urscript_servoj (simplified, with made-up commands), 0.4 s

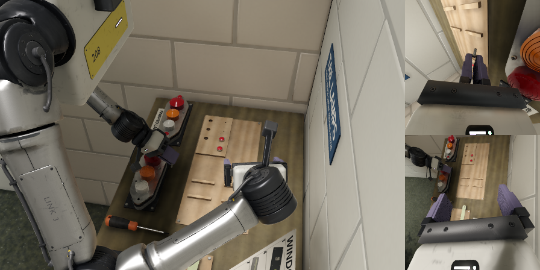R joints 20 30 -27 110 -91 85 -61, 407 -102 378, -21 80 -56, 97 25 -1, 94. L joints -48 0 -15 102 -74 -16 -39, 151 143 93, 76 1 -65, -61 35 -71, 7. Torso joints 692. Camera 423 -656 1010, -15 70 -70, 98 20 -1
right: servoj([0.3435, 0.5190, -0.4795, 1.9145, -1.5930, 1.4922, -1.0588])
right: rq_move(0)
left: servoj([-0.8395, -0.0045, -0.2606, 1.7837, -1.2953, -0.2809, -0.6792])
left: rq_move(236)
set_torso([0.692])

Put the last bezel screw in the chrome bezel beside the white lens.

right: servoj([0.3442, 0.5194, -0.4791, 1.9164, -1.5925, 1.4927, -1.0565])
left: servoj([-0.8518, 0.0842, -0.4034, 1.7179, -1.8818, -0.4487, -0.3354])
left: rq_move(255)
set_torso([0.691])
